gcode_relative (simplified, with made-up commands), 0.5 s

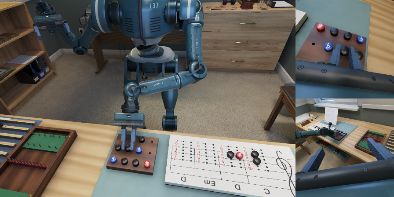R 294 -360 1099, 75 59 -31, 64 -76 10, 110. L 630 18 809, 81 5 -59, 6 -100 0, 21. Base. Camera 1001 184 1349, -76 -16 -63, -16 99 -6

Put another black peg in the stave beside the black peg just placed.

T2 G91 G1 X-2.6 Y19.4 Z39.9 A0.0 B0.0 C0.0 S0.0
